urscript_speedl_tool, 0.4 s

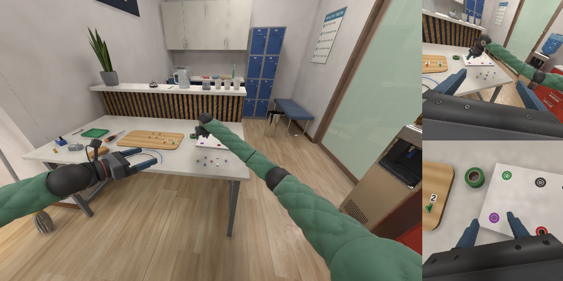R -62 520 876, -15 87 48, 95 0 31, 61. L -247 332 423, 65 16 74, 75 -7 -65, 110. Camera 1395, 0 53 85, 100 0 0

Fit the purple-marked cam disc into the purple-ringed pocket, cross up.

speedl(in_tool([-0.045, -0.001, -0.209, 0.00, 0.00, 0.00]), a=5) # right
rq_move(0) # right
speedl(in_tool([0.000, 0.001, -0.001, 0.00, 0.00, 0.00]), a=5) # left
rq_move(0) # left
